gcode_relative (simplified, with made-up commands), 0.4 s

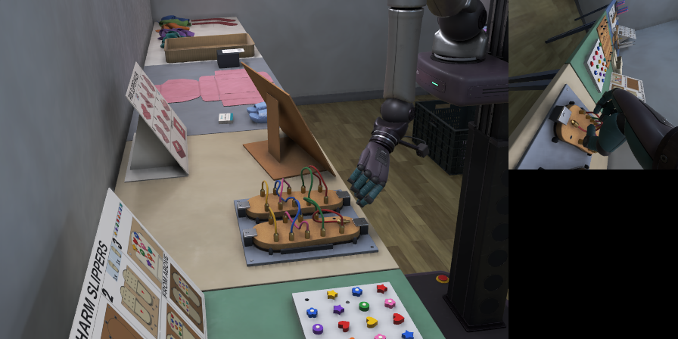R 423 301 94, 58 -9 -81, 15 99 0, 12, tips 17 27 107, 17 67 108, 6 43 74, -10 40 66, -22 39 60. Base. Camera 760 1369 689, -9 -90 -42, -99 12 -4

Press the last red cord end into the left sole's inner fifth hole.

G91 G1 X1.3 Y-0.2 Z-19.5 A3.8 B11.5 C7.9 S12.5
